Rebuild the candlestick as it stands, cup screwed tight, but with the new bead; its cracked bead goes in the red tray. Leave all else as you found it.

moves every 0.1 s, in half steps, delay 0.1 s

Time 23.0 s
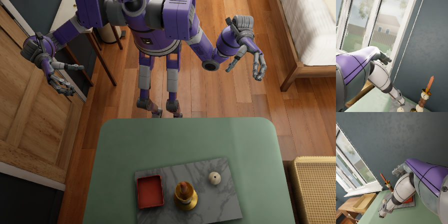C562 R400658372594533490497478403096t515488623i521606624m504606625r487607622e336694457 L551667374454541421434544561096t515512623i521394624m504394625r487393622e536728444

hold
B502500505
B507500517
B513500533
B519501549
B524502561
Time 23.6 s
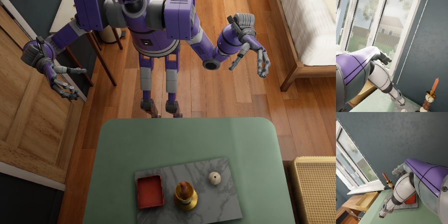C562 R408658363594533498505478403096t515488623i521606624m504606625r487607622e336694443 L558666378461541418429544555096t515512623i521394624m504394625r487393622e537728446

B528502570
B529502574
B528501571
B526501564
B522501555
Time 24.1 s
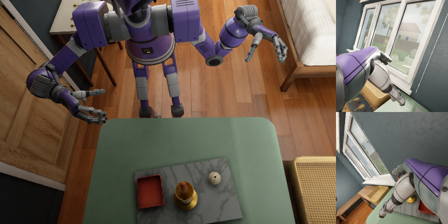C562 R434658340592533521529478407096t515488623i521606624m504606625r487607622e346694400 L576666392482541410418544536096t515512623i521394624m504394625r487393622e539728453

B516501541
B509501525
hold
hold
hold
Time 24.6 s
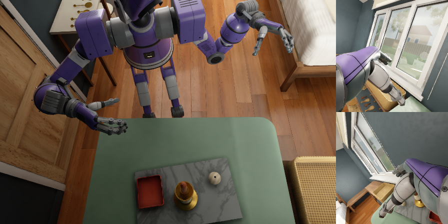C562 R445658335590533529537478410096t515488623i521606624m504606625r487607622e351694386 L582667398490541409415544529096t515512623i521394624m504394625r487393622e540728455

hold
hold
hold
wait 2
Li498500500m500513500r500505501
Li496500500m500539491r500528499
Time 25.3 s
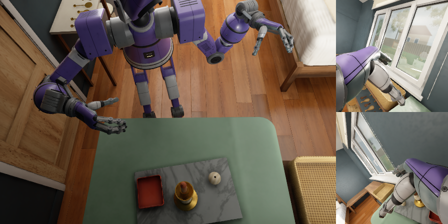C562 R445658334590533529537478410096t515488623i521606624m504606625r487607622e351694387 L582667398490541409415544529096t515512623i521394624m504398625r487394622e540728455

Li495500500m501555468r501559478
Lm502544454r502557452
Li498500500m502520462r504531449
hold
Lr500501492
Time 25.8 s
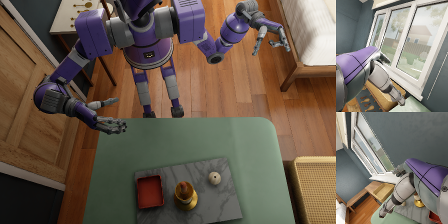C562 R445658334590533529537478410096t515488623i521606624m504606625r487607622e351694387 L582667398490541409415544529072t515512623i515395624m506456576r490460569e540728455

Lr500499497
Lr500499498
Ri498500500m500487500r500495501
Ri496500500m500461491r500472499
Ri495500500m501445468r501441477
Rm502456454r502443452
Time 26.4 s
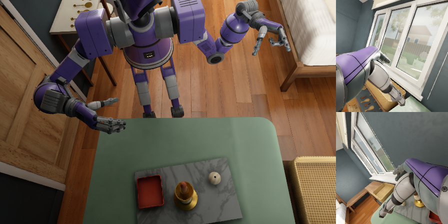C562 R445658334590533529537478410082t515488623i517606624m505564613r486570617e351694387 L582667398490541409415544529072t515512623i515394624m506456575r490460566e540728455

Ri498500500m502480462r504470449
Rm501495481
Rr500499492
Rr500500498
R503502497502504501500t500504501i500496501 L500502494t500496501i500504501
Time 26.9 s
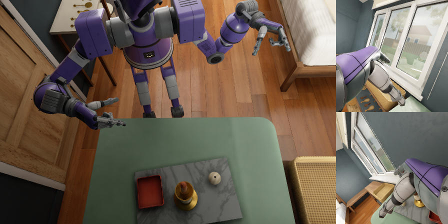C562 R445658334590533529537478410072t515488623i515606624m506543575r490539568e351694387 L582667398490541409415544529072t515512623i515394624m506456575r490460566e540728455

R514508489505512504500t500510502i500490502r500501498 L500506477502502501500t500490502i500509502
R523514480506522508500t500512501i500488501 L500512456t500488501i500512501
R531520474507530510500t500512500i500487500 L503520434504504501500t500489500i500506500
R534522470509534511500t500510500i500489500 L503526413506506502500t500497500i500504500
R534520470511534512500t500511500i500488500 L503530403508506502500t500499500i500503500
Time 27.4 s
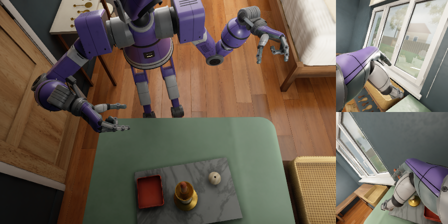C562 R451663328592538511517487402044t515506625i515586625m506543574r490540566e350688384 L582671382486544411416542534052t515499625i515407625m506456575r490460566e540729451

R534520470511534512500t500511500i500495500 L503532399508506502500t500487500i500516500m500500498r500500498e509500457
R534520468511536512500t500503500i500495500 L499534396508506502500t500499500i500501500m500500499r500500501
R537520467509536511500t500503500 L491536397507506504500t500501500i500497500r500500501
R536518469509536511500t500502500 L481538403509506505500m500500501
R536520469511536512500t500503500 L469540401510508503500
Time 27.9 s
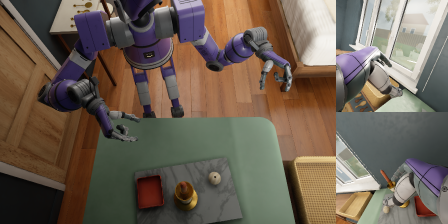C562 R459668320588546489490496401033t515513625i515579626m506543574r490540566e362692371 L580680359480549415416537541048t515496625i515410626m506456574r490460566e542729440

R536520469511536512500t500506499i500492499m500500499 L461544407510508503500
R537522467509536511500t500501500i500499500m500501500 L453546411510510503500
R537520467509534511500i500502500m500501500 L445546417511510505500
R538520469511534512500m500500501 L441546422512510503500
R538520469511534512500 L437548425512510503500e467508457
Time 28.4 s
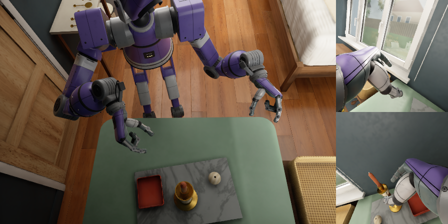C562 R468673311577556469461503408030t515516625i515578625m506544574r490540566e382692358 L567691337471556422419530551048t515496625i515410626m506456574r490460566e538730430

R538520469511536512500e579472459 L433548428511510505500e462508458
R539522468511534512500e570458460 L430546432511508505500
R539520468511534514500e571452465 L428548433510510503500
R539520468511534514500e573454471 L429546437510510503500e476500474
R539518468509534511500e576452476 L426548439511510505500e493496481
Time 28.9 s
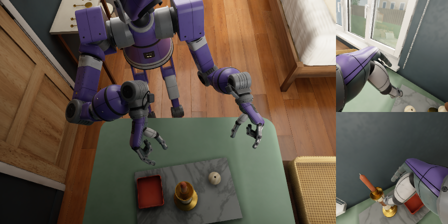C562 R477679302558567454434505425031t515515625i515579625m506544575r490540566e402683348 L549704319463562431424522561048t515496625i515410626m506456574r490460566e530731421

R537522467509534511500e574454482 L426548441511510505500e500494479
R539522468511534512500e579452486 L424548440512510503500e503492476
R539520466511534512500e585452494 L424548440512510503500e491492468
R539520466511536512500e590452499 L422548440511510505500e496488465
R539520466509534511500e591454508 L424546440509510505500e494488465
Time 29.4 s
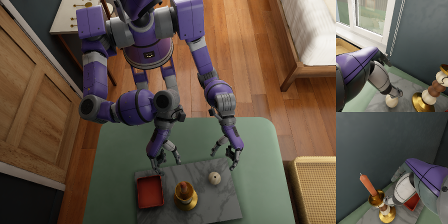C562 R487685292532578446412503452031t515515625i515579625m506544575r490540566e423671345 L527718303454567442429511570048t515496625i515410626m506456574r490460566e529729413

R536518469509532511500e590456514 L425548443510510503500e501482461
R530516475508526509500e578460519 L423548442511510505500e502478457
R520510481507518506500e559468517 L427546443511508505500e503474453
Re530484511 L432542447509508505500e499474454
R501502496500502500500 L444534456508508502500e499476460
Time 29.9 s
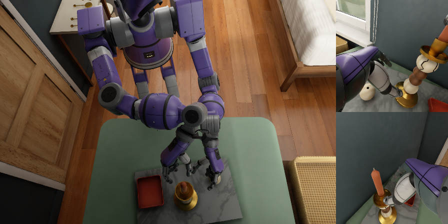C562 R493688287518582446405500468031t515515625i515579625m506544575r490540566e440662349 L510729290448570452434503575048t515496625i515410626m506456574r490460566e528723402

L461524470506506502500e500480471
L477514481e504486480
L490506491
hold
L500500500
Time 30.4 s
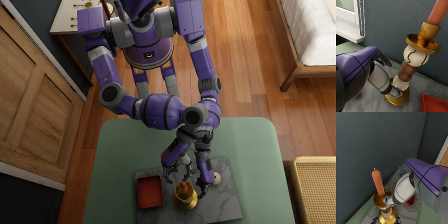C562 R492688287519582446405500468031t515515625i515579625m506544575r490540566e440662349 L503732285446571455436500577048t515496625i515410626m506456574r490460566e529720398

hold
R501504498 L496504499
R505516491e508494502 L490514493e506492493
R508532481e515490506 L480528484e503490488
R510542472e522490509 L476538476e497486480
R511546470t500504500i500496500e528496512 L470540475t500498500i500504500e492488479
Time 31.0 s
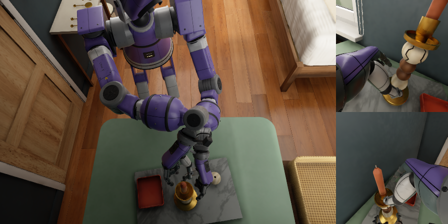C562 R494694283518582446405500468031t515515625i515579625m506544575r490540566e442661350 L500738282446571455436500577048t515496625i515410626m506456574r490460566e529718395

R509534476t500507499i500495499m500500499e526498512 L477530481t500497500e491490483
R506524485t500502500i500499500e520502510 L484520489e489498488
Rt500503500i500497500 L493510496t500497500i500503500
R501504498t501511498i501489498m500500498r500500498 Lt500501500i499500500
Rt500501500i500499500m500500501r500499500 Lt500498500i500503500
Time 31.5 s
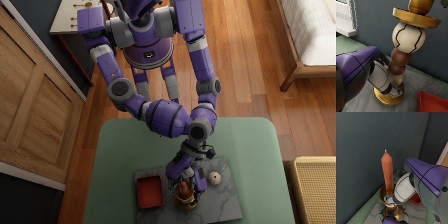C562 R495700280518582446405500468023t515521624i515574625m506544574r490540566e446661352 L496742280446571455436500577042t515493625i515415626m506456574r490460566e527717393

Rt500507499i500495500m500500499r500500499 Lt500490499i501511499m500500497r500500497
Rt501513497i501488498m500500497r500500497 Lt499499500i500503500m499500500r500501500
Rt502524493i503477493 Lt500497500m500500501r500500501
Rm500500497r500500497 L498500499t500497500i500499500
Rt502523493i502480493m500500497r500500497 Lt500497500
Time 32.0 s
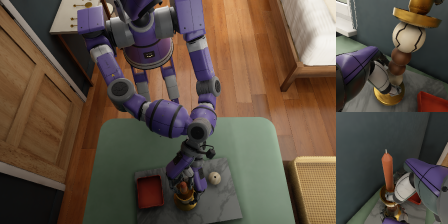C562 R495700280519582446405500467011t515528624i517565624m506544570r490540562e446661352 L496742279446571455436500577035t515487625i515418626m506456574r490460566e527717393

Ri502480493m500500497 Lt500496500
Rt502523492m500500497r500501497 Lt500496500
Rm500500497r500501497 Lt500496500
Li500505500
Rt502523492m500500497r500501498 Lt501487498i501515499m500500497r500500497
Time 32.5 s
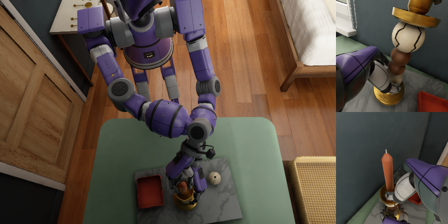C562 R495700279519582446405500467011t515528624i515565624m506544565r490541557e446661352 L496742279446571455436500577031t515484625i515419625m506456574r490460566e527717393

Lt502477495i502523496
Lt502474494i502525495m500500497r500500497
Rm500501499r500501499 Lt502473493i502527494m500500497r500500497
Lm500500497r500500497
Lm500500497r500500497
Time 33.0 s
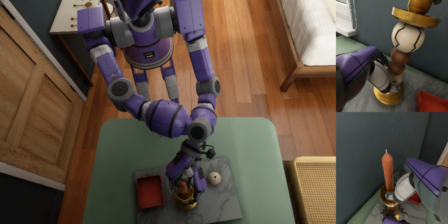C562 R495700279519582446405500467012t515528624i515565624m506545562r490543555e446661352 L496742279446571455436500577028t514482624i515421625m507456569r490460561e527717393

Lm500500497r500500497
hold
Lm500500497r500499497
L502506501
L502510501m500500497
L502516501m500499498r500499499
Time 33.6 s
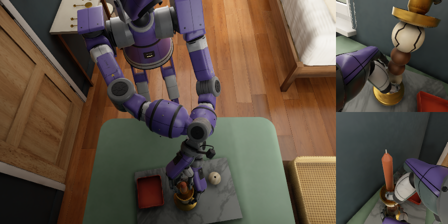C562 R495700280519582446405500467012t515528624i515565624m506545562r490543555e446661352 L496742279446570454436501577029t515482624i515422625m507456564r490459557e527717393

R498500499500496500500 L500518500502500501500
R499500498500482500500
R497500497502462501500
R493500496502440501500
R492500493500420500500
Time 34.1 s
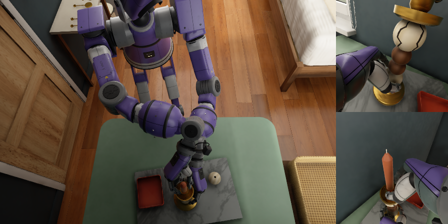C562 R495700279534582454420500440011t516529624i515565624m506545562r490543555e434661347 L496743279445570454437501577029t517483624i515422625m507455563r490458556e527717393

R492500491501402498500
R493502490502396499500 Lt498473493r500499500
R495502490502400501500
R496502491500404500500
R498502491501416498500
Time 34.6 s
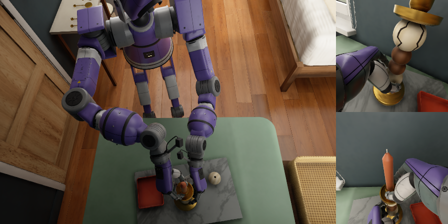C562 R495700279556583492485500401011t516529623i515566624m506545562r490543555e405661344 L496743279445570454437501577029t517483624i515422625m507455563r490457556e526717393

R500502492501428498500
R500500492501432498500t500521493i504478493
R503500490501436498500
R502500494499458498500
R501500498499482498500 Lt497474494i503526494
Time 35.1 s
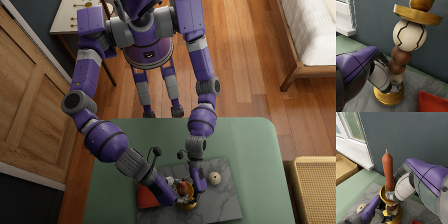C562 R495700278552582522539500408011t515529623i517566625m506545562r490543555e408665344 L496743279445570454437501577029t517483624i515422625m507455563r490457556e526717393

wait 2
Rt501517495i501481494
Rt500507498i500493498
Rt500499500i501500500
Ri501501500 Lt497473493
Rt501498500i501501500
Rt500498500i500502500
Rt500497500i500502500
Rt500498500
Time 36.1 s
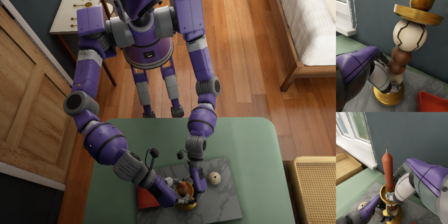C562 R495699279553582523540500408017t515526624i517571625m506545562r490543555e408666344 L496743279445570454436500577029t516483624i516422625m507455563r490457556e526717393

Rt500496500i499501500m500499505r500498504
Rt500497501m500498507r500497506
Ri498500500m500498507r500498508
Rm500500506
Ri499500500m500501504r500500504
Rm500500502
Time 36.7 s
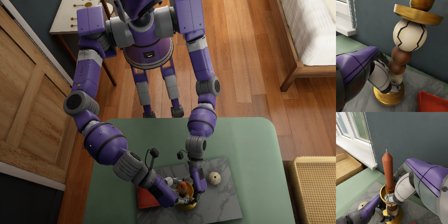C562 R495699279553582523540500408020t514522624i515571625m506543572r490540564e408666344 L496743279445570454436500577029t516483624i516422625m507455563r490457556e526717393

Rm500501502
Rr500500501
R501502496
hold
hold
hold
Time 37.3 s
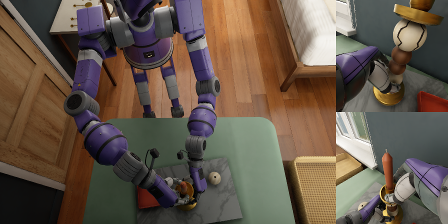C562 R495700278553582523540500408020t515522625i515572625m506544574r490540566e408666344 L496743279445570454436500577029t516483624i516422625m507455563r490457556e526717393

R500502500502524501500
R499502504502548501500 Lt497474494
R500500508500560500500
R500502508500564500500
R502502507500574500500 Lt497473493
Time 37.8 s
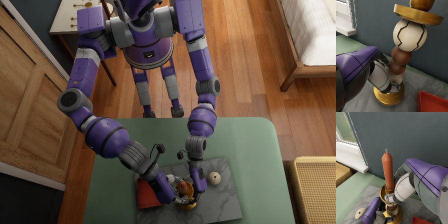C562 R494700279557582503504501400020t515522625i515572625m506544574r490540566e403660344 L496743279445570454436500577029t515483624i516422625m507455563r490457556e526717393

R504500507500584500500
R507498506500594500500
R508498507500606500500
R508500507500606500500t501506500i500495500
R509502505499594502500
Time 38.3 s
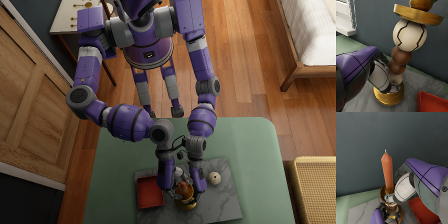C562 R495699279541582459429501430018t515524625i515570625m506544574r490540566e424658345 L496743279445570454436500577029t515483624i516422625m507455563r490457556e526717393

R507504504501582502500t500505500i500495500
R507504504501566502500t500499500i500495500
R503502503i500495500
R500502500500500500500t501506499i501495499
R495502496500462500500t501512497i501490497m500500497r500500498
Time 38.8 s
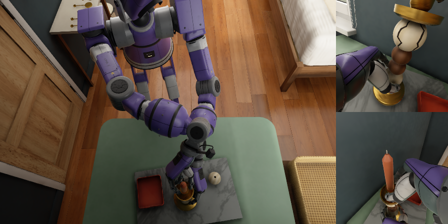C562 R495699279519582446406500467015t515525625i515566626m506544574r490540566e445659351 L496743279445570454436500577029t515483624i516422625m507455563r490457556e526717393

R493502496500436500500t501517496i502486495r500500497
R492502493502418501500t501515496m500500497r500500497e367500463
R492502491502404501500m500500497r500500497
R494502492502394499500t500515496m500500497r500500497
R494502492502396499500m500500497r500500497
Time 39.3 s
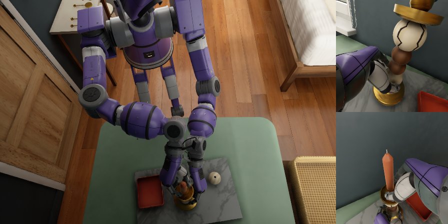C562 R495700279548582469445500416012t516527624i515565625m507544570r490540562e413658344 L496743279445570454436500577029t514482624i516422625m507455563r490457556e526717393

R496502493501406498500e424498503
R498502491501416498500t499513496m500500497r500501497 Lt499474494
R498500491501428498500
R499500489501436498500m500500497r500501498
R501500490499440498500t499510497i502487497
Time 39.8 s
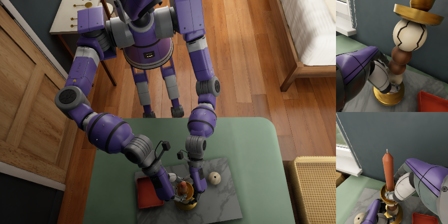C562 R495700279556582510517501401011t516529624i515567625m507544566r490541558e404660344 L496743279445570454436500577029t514483624i516423625m507455563r490457556e526717393

R500500494499458498500t500505499i501495499m500500499
R501500498499484498500t500501500i500501500m500500502r500500501
R500500500500516500500t500499500i500502500m500500502
R497502503502542501500t500499500i500502500
R498502506502556501500t500498500i500502500e474466503 Lt500473494
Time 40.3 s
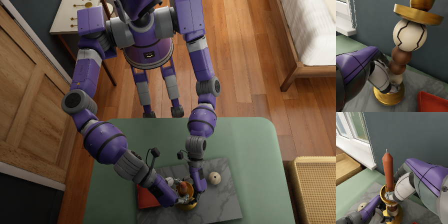C562 R495699278555582515526500404015t516526624i515569625m507544566r490541558e405661344 L496743279445570454436500577029t514483624i516422625m507455563r490457556e526717393

R500502506500562500500t501498500i500502500
R502502507500570500500i500502500
R502502507500580500500t500498500i500501500m500500502r500499502
R505500506500588500500t499498500m500499505r500499505
R508498507500600500500m500500506r500499506
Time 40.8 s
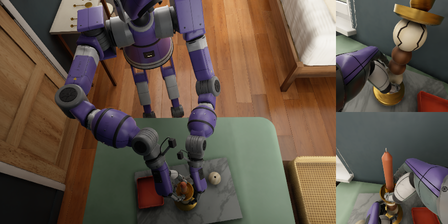C562 R494700279553582480463501407019t516524624i515571625m507544568r490540560e410655344 L496743279445570454436500577029t515483624i516422625m507455563r490457556e526717393

R509500505500606500500t499504500i500496500m499500506r500500506
R510500507499598502500t499505500i499495500
R509502505499584502500i500495500m500500502
R505502504501572502500t500499500i500494500
R503504503502546501500t501504499i501496499r500500499
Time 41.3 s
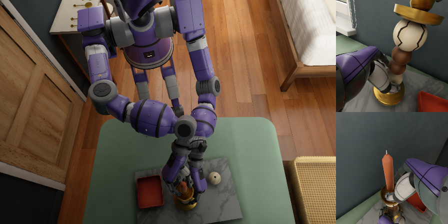C562 R495699279523582447408500460014t514526625i515567626m506544574r490540566e442657350 L496743279445570454436500577029t515483624i516423625m507455563r490457556e526717393

R501504502502512501500t502511498i501492498m500500497r500500497
R497504497500472500500t502515496i502486495
R493502496499442502500m500500497r500500497
R492502493500424500500t500514496i502485495m500500497r500500497
R492502491502408501500i502486496m500500497
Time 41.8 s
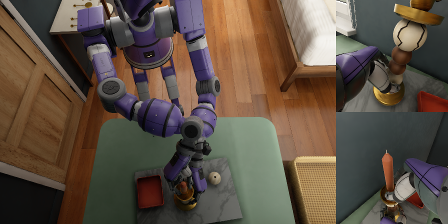C562 R495699279532582452417499444012t516527624i515565625m507544571r490540563e429655346 L496743279445570454436500577029t515483624i516423625m507455563r490457556e526717393

R492502491502394501500m500500497r500500497
R494502492502394499500
R496502493502404499500m500500497r500501497
R498502491501414498500
R500502492501424498500m500500497r500501498 Lt501473494
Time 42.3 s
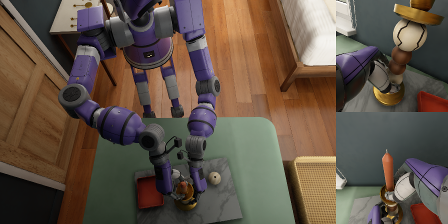C562 R495700279556583493486501401011t516528624i516566625m507544566r490541558e404656344 L496743279445570454436500577029t515483624i516423625m507455563r490457556e526717393

R500502492501434498500
R500502492498438499500
R500500494499448498500t499508498i501491498
R501502496501472498500t500501500i500499500m500500501
R501502498501500498500t500499500i500501500
